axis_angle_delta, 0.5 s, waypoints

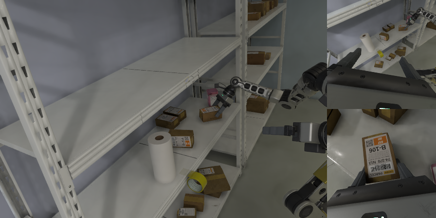R 293 -675 636, 65 -6 -75, -10 -100 0, 72. L 431 49 938, 25 -89 -38, -90 -7 -43, 110. Camera 874 564 1360, -20 -88 -44, -95 28 -13

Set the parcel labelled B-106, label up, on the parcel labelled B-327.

right position: 4.9 -0.1 7.1; rotation: -0.01 0.01 -1.00 7.8; gripper: 6.8
left position: 0.0 0.0 0.0
